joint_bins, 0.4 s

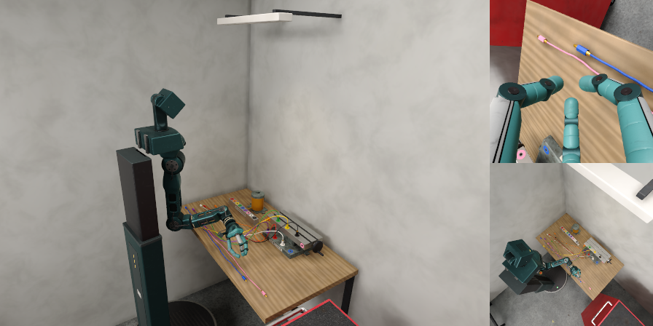R joints 36 -8 115 -76 -72 -102, 241 -351 948, -8 -68 -73, 29 68 -67, 23, tips 0 -20 153, 17 10 153, -18 10 153. Torso joints 734. Base. Camera -559 -1320 1940, 59 71 -37, 77 -64 2

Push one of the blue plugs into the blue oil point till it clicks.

143 109 97 87 170 163 40 128 128 128 128 128 128 128 128 128 128 128 128 128
